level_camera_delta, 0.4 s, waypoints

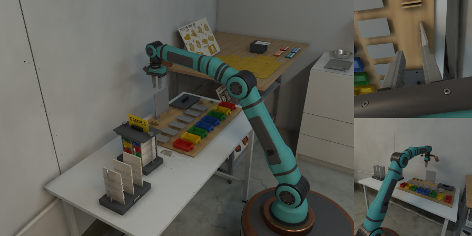R -136 798 1840, 0 100 1, -89 0 45, 25. Base. Camera 1045, -1 48 88, 100 2 0

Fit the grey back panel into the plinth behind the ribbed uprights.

R501529550500513500500 B500500500
